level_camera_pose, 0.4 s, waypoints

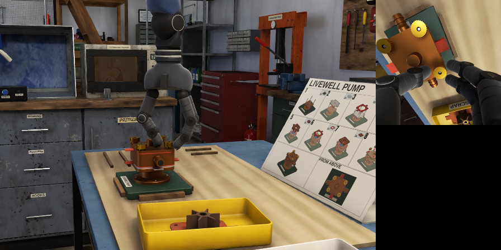R -44 197 1003, 0 100 0, 98 0 -18, 27, tips 0 -25 176, 15 24 178, -15 24 178. Base. Camera 331, 0 16 99, 100 -1 0
R489549501500600500598500482027t500500500i500500500m500500500 B500500500

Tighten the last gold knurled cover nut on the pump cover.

R489549501501600500590499544028t500499500
